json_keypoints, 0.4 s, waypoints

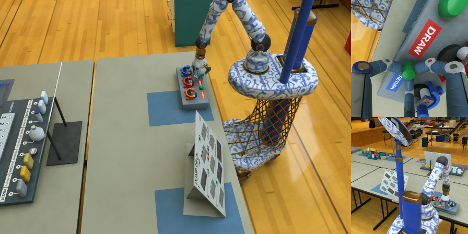R 397 -79 867, 4 0 -100, 100 -1 4, 22, tips 0 -21 132, 16 9 132, -16 9 132. Base. Camera 707 1480 2166, -7 -68 -73, -99 12 -1
{"arm": {"points": [392.2, -79.1, 986.9, 375.7, -78.5, 866.2, 417.7, -78.9, 867.8], "thumb": [0.0, -20.7, 131.7], "index": [15.8, 9.0, 131.5], "middle": [-15.9, 8.8, 131.6]}, "base": [0.0, 0.0, 0.000]}

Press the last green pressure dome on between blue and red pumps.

{"arm": {"points": [392.2, -79.2, 971.1, 383.2, -78.7, 850.6, 410.5, -79.0, 851.7], "thumb": [0.0, -10.2, 126.0], "index": [1.2, 0.4, 121.0], "middle": [-1.0, 0.3, 120.9]}, "base": [-0.4, -0.3, 0.000]}
